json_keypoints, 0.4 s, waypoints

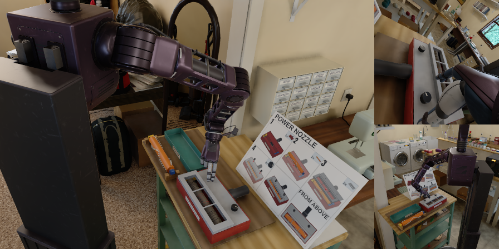R 324 -312 102, 0 0 -100, -98 -18 0, 81, tips 13 -9 104, 20 86 105, 5 89 106, -8 34 51, -18 33 47. Base. Camera -481 -496 854, 78 29 -56, 37 -93 4
{"arm": {"points": [323.5, -312.3, 221.9, 373.3, -302.8, 102.1, 274.4, -321.4, 101.8], "thumb": [12.6, -9.2, 103.6], "index": [19.6, 85.9, 105.4], "middle": [5.4, 89.1, 105.6], "ring": [-8.1, 34.0, 51.3], "little": [-18.1, 33.3, 47.4]}, "base": [0.0, 0.0, 0.000]}

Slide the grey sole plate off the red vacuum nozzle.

{"arm": {"points": [320.5, -312.4, 226.2, 360.6, -342.8, 106.2, 280.5, -282.0, 106.2], "thumb": [12.6, -10.2, 103.3], "index": [19.8, 89.4, 104.2], "middle": [5.3, 90.0, 105.4], "ring": [-8.1, 34.0, 55.0], "little": [-18.5, 33.9, 47.7]}, "base": [0.1, 0.0, 0.000]}
